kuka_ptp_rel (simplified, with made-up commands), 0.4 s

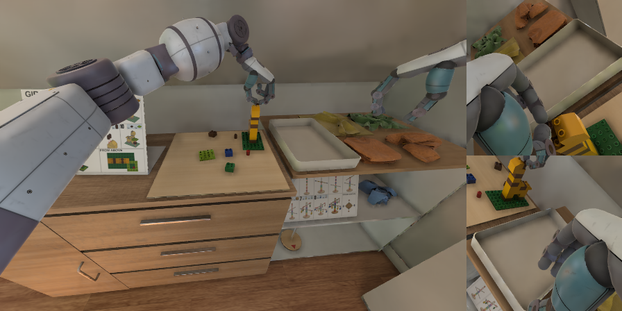R joints 123 62 -59 96 98 -83 -9, 758 -332 1091, 0 0 -100, 71 70 0, 45, tips 21 25 153, 30 90 154, 6 90 154. L joints 134 24 -81 58 112 -79 -43, 917 47 1038, 0 5 -100, -19 98 5, 0, tips 24 -44 133, 28 -67 135, 8 -56 79. Torso joints 285. Base. Camera 261 18 1249, 79 16 -59, 20 -98 0

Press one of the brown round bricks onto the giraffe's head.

R: PTP_REL {A1 -0.02, A2 -0.05, A3 -0.02, A4 -0.11, A5 -0.01, A6 0.00, A7 -0.06}
L: PTP_REL {A1 -0.49, A2 0.08, A3 0.05, A4 0.21, A5 -0.26, A6 0.32, A7 -0.06}
